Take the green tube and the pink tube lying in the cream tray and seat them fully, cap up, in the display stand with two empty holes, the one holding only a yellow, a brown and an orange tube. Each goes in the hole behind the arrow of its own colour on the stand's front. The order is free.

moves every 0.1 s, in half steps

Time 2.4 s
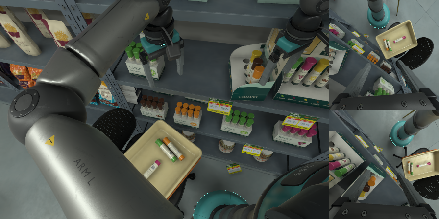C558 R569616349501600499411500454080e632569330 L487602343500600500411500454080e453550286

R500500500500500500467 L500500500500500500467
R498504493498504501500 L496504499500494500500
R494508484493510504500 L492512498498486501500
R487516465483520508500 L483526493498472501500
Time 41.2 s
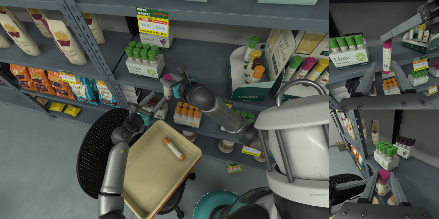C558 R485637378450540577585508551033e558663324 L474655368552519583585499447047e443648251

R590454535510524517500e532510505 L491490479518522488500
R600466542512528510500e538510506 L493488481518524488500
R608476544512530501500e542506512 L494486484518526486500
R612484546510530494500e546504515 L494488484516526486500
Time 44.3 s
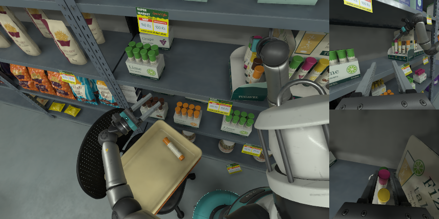C558 R574627408516548586598500482033e590656337 L471650362576491564565500424047e451656261

R506508500
R504508499
R500508500
R500510500
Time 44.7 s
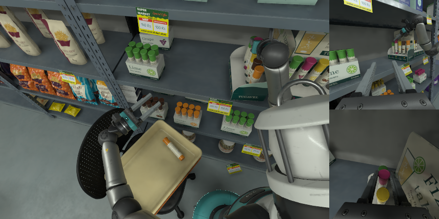C558 R575628408516549586598500481033e591658336 L471650362576491564565500424047e451656261

R500510500
R500510500
R500510500
R500510500
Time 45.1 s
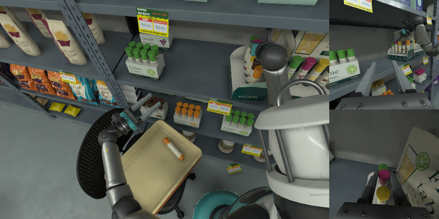C558 R575631408516549586598500482033e591659334 L471650362576491564565500424047e451656261

R500510500
R500510500
R500510500
R500510500
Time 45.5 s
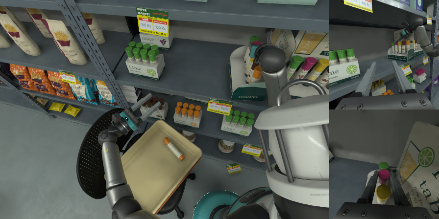C558 R575633408516549586598500482033e592661333 L471650362576491564565500424047e451656261

R501508498
R501508498
R500510500
R500508500
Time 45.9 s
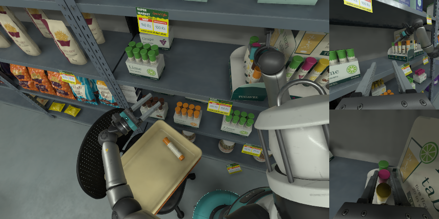C558 R575635408516548586598500481033e593662332 L471650362576491564565500424047e451656261

R500508500
R499500502
hold
hold
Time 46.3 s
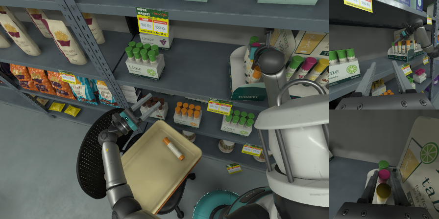C558 R575635408516549586598500481033e593662332 L471650362576491564565500424047e451656261

hold
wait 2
R500500500500500500511
hold
hold
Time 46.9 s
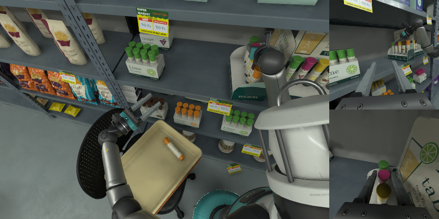C558 R575635408516548586598500481044e593662332 L471650362576491564565500424047e451656261

hold
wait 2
R501498498
R500494494502500499500
R497488487507500498500
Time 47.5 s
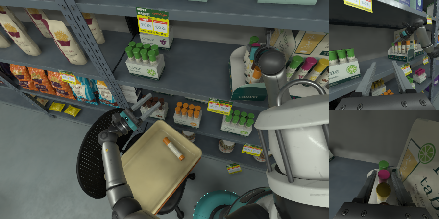C558 R575634407517547587598499482044e593662332 L471650362576491564565500424047e451656261

R496482478509500498500
R493478473511500499500
R487476473513498497500
R471478477513496497500
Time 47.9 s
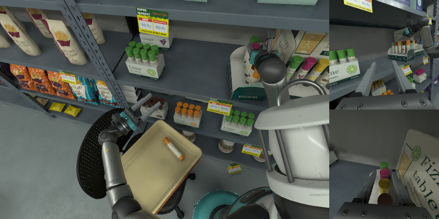C558 R572629402516539591598500483044e593663331 L471650362576491564565500424047e451656261

R448480484513494497500
R430482489511490499500
R417484492511486499500e458502501
R415486493511486499500
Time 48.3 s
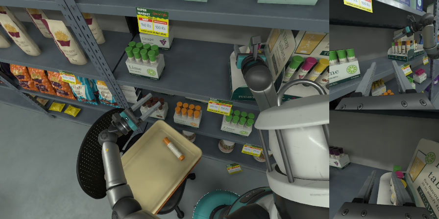C558 R556625399509531595600500491044e587663331 L471650362576491564565500424047e451656261

R415486493511486499500
R429488495510488501500
R451492497506492500500
R471496498504496499500
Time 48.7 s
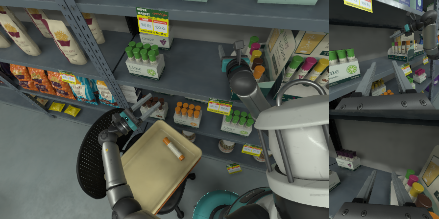C558 R543623398502525597600499498044e581663332 L471650362576491564565500424047e451656261

hold
hold
hold
hold
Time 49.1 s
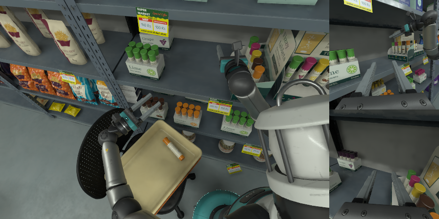C558 R542623398502524597600500498044e580663331 L471650362576491564565500424047e451656261

hold
hold
hold
hold
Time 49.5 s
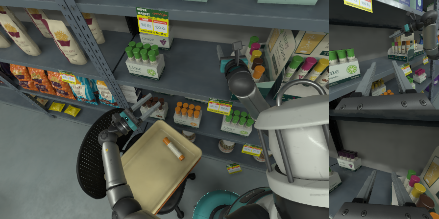C558 R542623398502524597600500498044e580663331 L471650362576491564565500424047e451656261

done
